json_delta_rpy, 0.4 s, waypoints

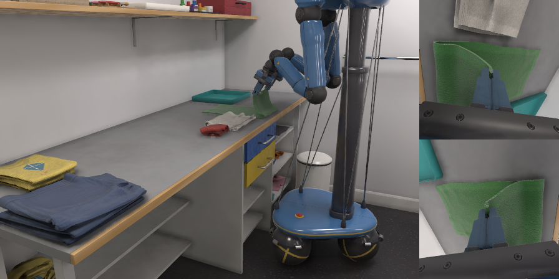R 368 -99 937, 49 0 -87, -87 0 -49, 4. L 367 111 937, 50 0 -87, 87 0 50, 4. Base. Camera -318 1975 1273, 44 -85 -29, -89 -46 -2

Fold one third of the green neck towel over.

{"right": {"position": {"x": -1.8, "y": 0.2, "z": 0.8}, "rotation": {"roll": 0.1, "pitch": 0.2, "yaw": 0.1}, "grip": 0.01}, "left": {"position": {"x": -1.6, "y": 0.1, "z": 0.6}, "rotation": {"roll": 0.0, "pitch": 0.5, "yaw": 0.0}, "grip": 0.02}, "base": {"forward": 7.9, "left": 0.0, "turn_left": 0.0}}
